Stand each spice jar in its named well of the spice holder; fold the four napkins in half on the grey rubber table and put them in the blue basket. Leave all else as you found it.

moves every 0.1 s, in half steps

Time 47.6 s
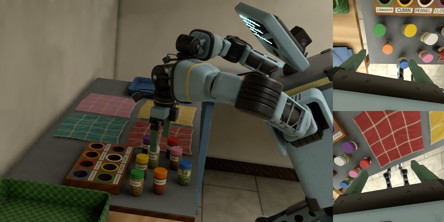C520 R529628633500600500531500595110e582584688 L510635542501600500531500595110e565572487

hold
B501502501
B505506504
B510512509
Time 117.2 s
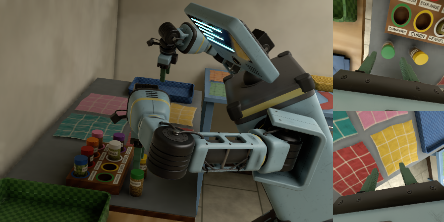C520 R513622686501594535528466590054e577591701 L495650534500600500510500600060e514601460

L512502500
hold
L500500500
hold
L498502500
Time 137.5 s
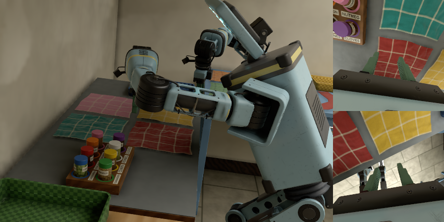C520 R552639685503599515529485595044e588579744 L486643628500600500510500599049e501598553

R479522398492488503500e429500442 L501530494
R479522398490488503500e434500437 L501532492
R479522398490490501500e435506431 L501534492
R477522398492490501497e437512429 L501536494500500500496
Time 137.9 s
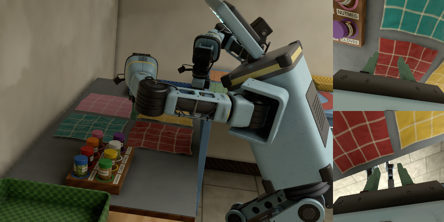C520 R548644666502600509522491597044e573579730 L487649627500600500510500600049e500602551

R477522396492488501500e441514426 L501536494
R479524398490488501500e449518429 L501534492
R479530400490488503500e453524427 L501534492
R480538405492490503500e457526426 L501534494500500500496
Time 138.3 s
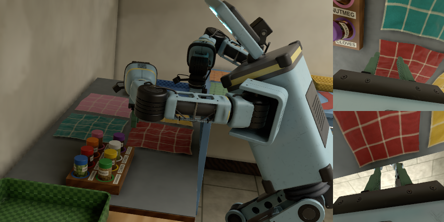C520 R543650640501600502512498599041e561583713 L487658625500600500510500600045e500605550

R484552409 L501536494
R487558418 L501532494
R491556434 L503530494
R494548453 L503522496
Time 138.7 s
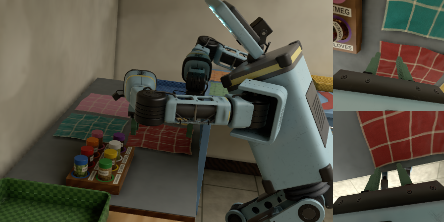C520 R540661623500600501510499599041e554591697 L487665623500600500510500600041e501608549

R498534471 L500514498
R498520484 L500508498
R499508492 L500504500
hold
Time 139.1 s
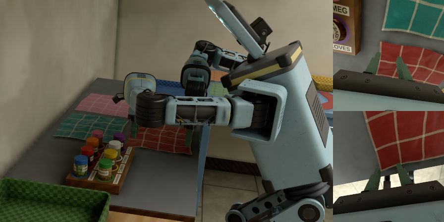C520 R540666618500600500510500599041e552594692 L487667623500600500510500600041e501610548

hold
hold
R500500500
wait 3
R496512499500498500500 L500512500502500500500
R494524499 L502524500
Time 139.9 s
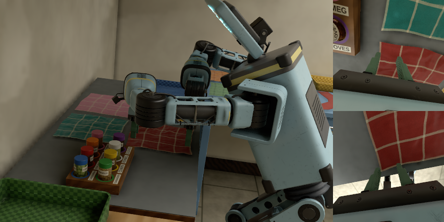C520 R539667618500600500510500600041e552594692 L487668623500600500510500600041e501610548

R494530497 L502530498
R494528497 L500528500
R496522497 L500522500
R498518500 L500516500
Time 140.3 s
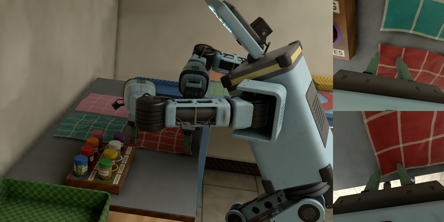C520 R538673618500600500509500600041e551598691 L488674623500600500510500600041e501613548

R500512500 L500512500
R500508500 L500508500
R500506500 L500506500
hold
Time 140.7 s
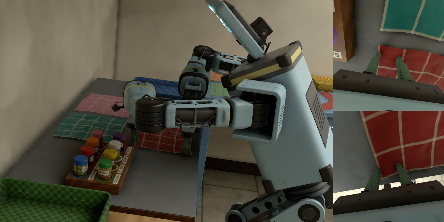C520 R538675618500600500509500600041e551599690 L488676623500600500510500600041e501614548

L500502500
hold
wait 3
R502500502
hold
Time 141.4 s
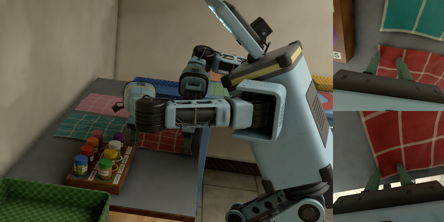C520 R538675618500600500509500600041e551599691 L488676623500600500510500600041e501614548

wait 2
R500502500 L500502500
R500504500 L500504500
R500504500
hold
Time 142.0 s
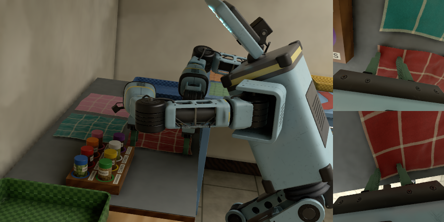C520 R538676618500600500509500600041e551600691 L488677623500600500510500600041e501614548

hold
R500502500 L500502500
R500502500500500500495 L500502500500500500495
R500502502 L500502502
R499502504 L501502504500500500495
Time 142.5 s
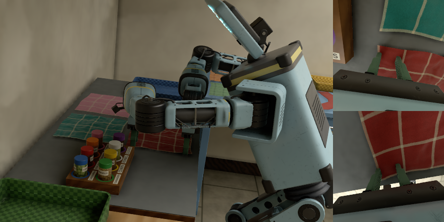C520 R538676618500600500509500600036e551600691 L488677623500600500510500600036e501614548

R499502506500500500495 L501500506500500500495
R501502508 L501500506
R501502508500500500495 L499500506500500500495
R501502508 L499500506
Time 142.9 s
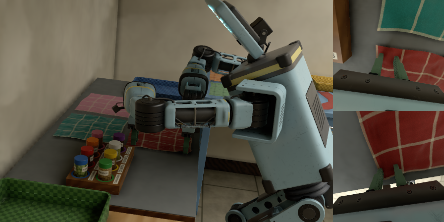C520 R538676619500600500509500600026e551600692 L488677624500600500510500600026e501615549

R501502506500500500495 L501500506500500500495
R501502508 L501500506
R499502506500500500495 L501500506500500500495
R499502508 L499500506
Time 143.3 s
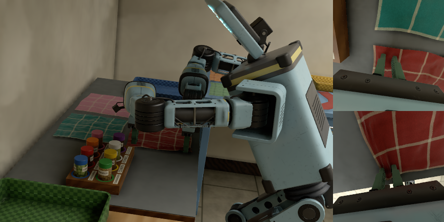C520 R539676621500600500509500600017e552599693 L488677626500600500510500600016e501615551

R499502506500500500495e501492504 L499500506500500500495
R501502506 L501500506
R501502506502500500497 L501500506500500500497
R501502508 L499500506
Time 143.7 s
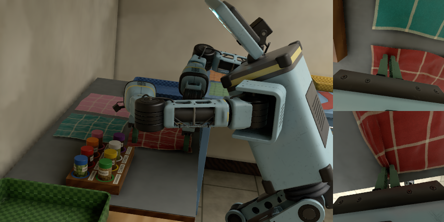C520 R539676622500600500509500600008e552598694 L488677627500600500510500600007e500615552

R501502504500500500497 L499500504
hold
R500502502500500500505
R500502502500500498497 L500500500500500500497
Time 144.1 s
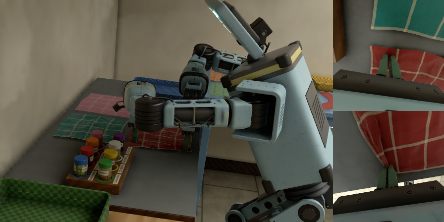C520 R539676622500600500509500600004e552598695 L488677628500600500510500600007e500615552

R500502502500500498497
L500500502
hold
hold
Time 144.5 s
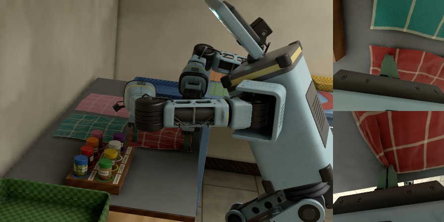C520 R539676622500600500509500600002e552598695 L488677628500600500510500600000e500615553

R500502502500500500505
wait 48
L500496500
L500492498500500500540
L499492492
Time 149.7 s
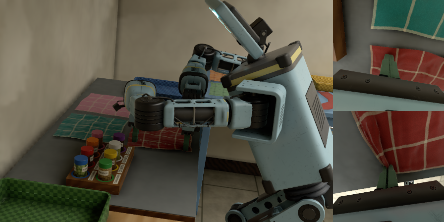C520 R539676622500600499509500600002e552598695 L488676628500600500510500600006e500614552

L498496486e502490486
L498498484
L498498484
L499500490
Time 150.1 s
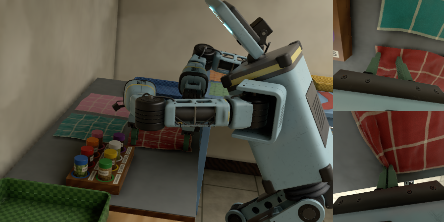C520 R539676622500600499509500600002e552598695 L488675624500600500510500600040e501613549

hold
L500506500
L500512500
L498512500
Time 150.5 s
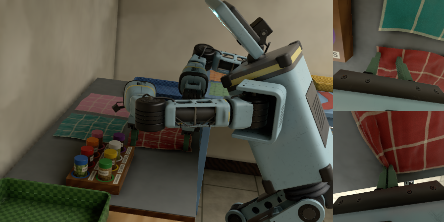C520 R539676622500600499509500600002e552598695 L488677624500600500510500600040e501614549

L500508500
L500504500
hold
hold
L501504504500500500495
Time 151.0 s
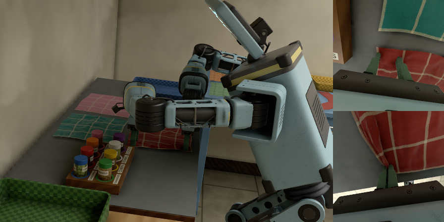C520 R539676622500600500510500600002e552598695 L488677624500600500510500600040e501614549

L501504508
L501504510500500500495
L502504512
L502504512500500500495
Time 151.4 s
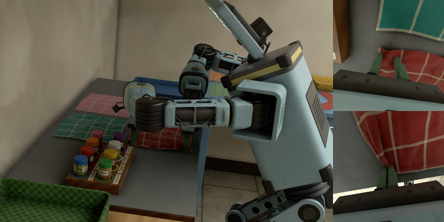C520 R539676622500600500510500600002e552598695 L488677625500600500510500600030e500614550

L500504512
L500504512502500500495
L500504512
L501504510500500500495
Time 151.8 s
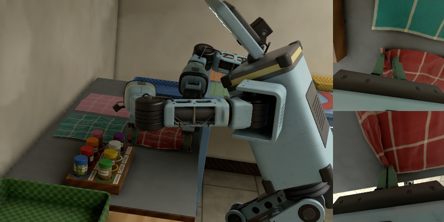C520 R539676622500600500509500600002e552598695 L488677627500600500510500600021e500614552

L501504508
L501504506500498498495
hold
L502504502502500500497
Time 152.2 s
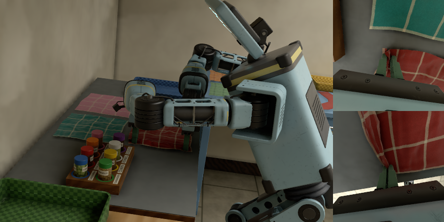C520 R539676622500600500509500600002e552598695 L488677628500600500509500600011e500614553

hold
L500504502500500500497
hold
hold
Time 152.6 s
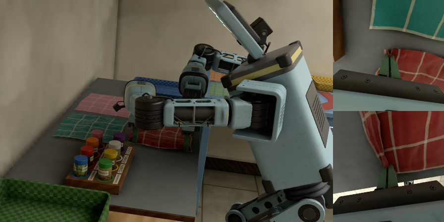C520 R539676622500600500510500600002e552598695 L488677628500600500509500600002e500614553

R500496500 L500496502
R502488502 L500488502
R502478502 L501478504
R501470504498500502500 L501470506
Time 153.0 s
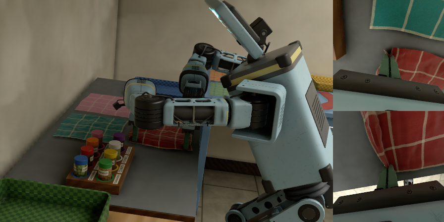C520 R539674623501600500510500600002e552597696 L488675629500600500509500600002e500613554

R500462512496500501500 L500462512496500501500
R501458520494500501500 L502458518492500501500
R502460529492500501500 L504460529490500501500
R501462534488500500500 L503462535490500501500
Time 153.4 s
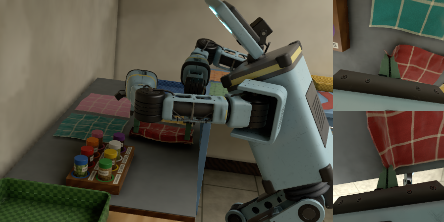C520 R539666626499600496509504599002e555593703 L488667632500600496509504599002e499609560

R503468541486500500500 L503468541488500500500
R504472545486500500500 L502472545486500502500
R506480549486500500500 L506478549484500502500
R505484553484500500500 L505482553484500502500
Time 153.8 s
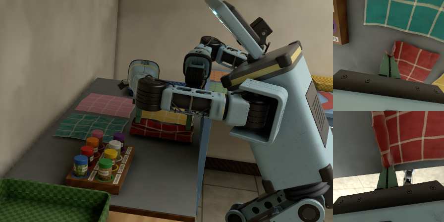C520 R540659637498599485509515598002e561593718 L489660642499599485510515598002e500605575

R505490555484500500500e544512576 L505490555483500504500
R505496555484500502500e549512573 L505496555483500504500
R505502555484500502500 L505502555484500502500e529490587
R505508553484500500500 L503508553484500502500e537480588
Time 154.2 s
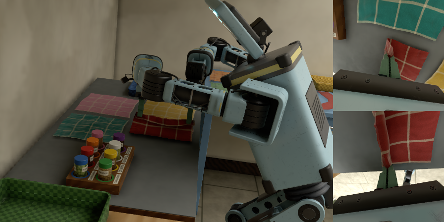C520 R541658647498597474509526596002e571596734 L490659653498597474509526596002e504603594

R504514549486500500500 L503512551486500502500
R504522545488500502500 L504520545488500502500
R503526539488500502500 L503528537488500502500
R504530533488500500500 L502530533490500503500
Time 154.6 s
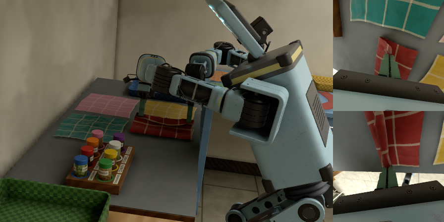C520 R542662658496593463509537592002e582603745 L491663664497593463509537592002e513604611

R503534525492500501500 L503532525492500501500
R502534516494500501500 L502534518494500501500
R501530510 L499530510
R501526506 L499526506
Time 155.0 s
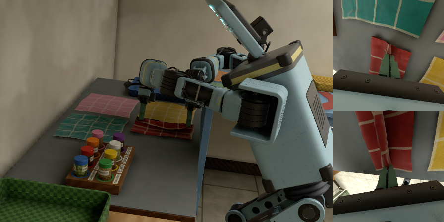C520 R542668662496591458508542590002e587609749 L492669668496591458509542590002e520609620

R500518502 L500518502
R500514500 L502514500
hold
hold
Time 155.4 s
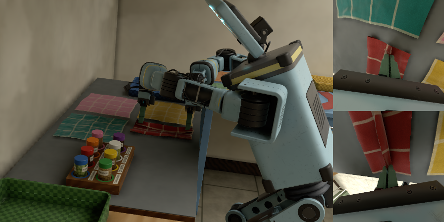C520 R542672663496591458508542590002e587610749 L492673668496591458508542590002e520611620

hold
R499500508510500499510 L499502508510500497509
R500502514523500497520 L500504514523500497520
R500502514529502498500 L500502514529500498500
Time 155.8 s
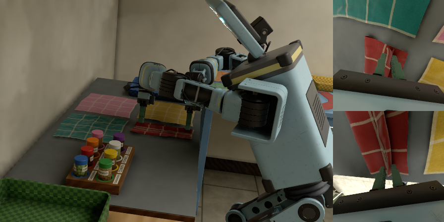C520 R542672664497593463508537593016e585608747 L491673670497593463509537593016e518610617

R502502514531500498511 L502502514529500498511
R502502516531500498500 L502502516529500496500
R502502516529500498511 L502502516529502496511
R502502516529500498500e468470468 L502502514531500496500
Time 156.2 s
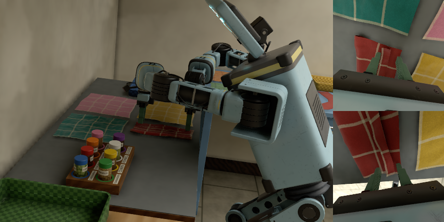C520 R543673668498599487509513599044e578603742 L492674673499599487509513599044e511610607

R502502516527500497500e472470470 L502502514529500498500
R501500510516500498500 L501502508516500498500e487500476
R499498504506500499500
hold
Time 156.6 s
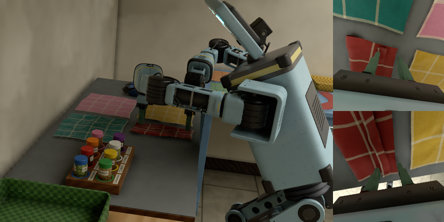C520 R543673670500600500510500600044e574598738 L492674675500600500509500600044e507610601

hold
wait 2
R500500498
hold
hold
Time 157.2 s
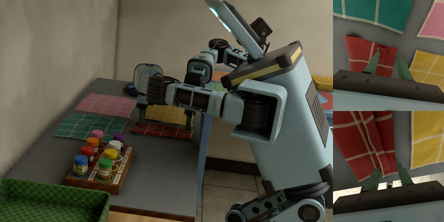C520 R543673670500600500510500600044e574598737 L492674675500600500509500600044e507610601

hold
R500508498 L500506500
R500514498500500500496 L500512500500500500496
R501512506 L499512506
R502506514500500500496 L500504512500500500495
